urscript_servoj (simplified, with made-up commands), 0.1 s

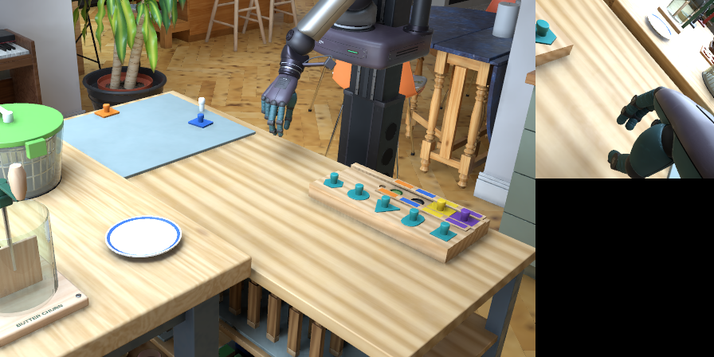R joints -52 60 -45 132 -34 -50 54, 427 87 95, 0 1 -100, 95 30 0, 35, tips 15 22 124, 24 72 125, 7 72 125, -10 41 66, -21 39 60. Torso joints 846. Base. Camera 1577 1157 751, -64 -62 -46, -71 70 4
servoj([-0.9045, 1.0396, -0.7897, 2.3113, -0.5967, -0.8681, 0.9409])
rq_move(161)
set_thumb([0.015, 0.022, 0.124])
set_index([0.024, 0.072, 0.125])
set_middle([0.007, 0.072, 0.125])
set_ring([-0.010, 0.041, 0.066])
set_little([-0.021, 0.039, 0.060])
set_torso([0.846])
set_base([0.000, 0.000, 0.0000])

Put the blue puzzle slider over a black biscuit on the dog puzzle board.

servoj([-0.7298, 1.0779, -0.8415, 2.3168, -0.6570, -0.9520, 0.9486])
set_ring([-0.010, 0.041, 0.065])
set_little([-0.021, 0.039, 0.059])
set_torso([0.845])
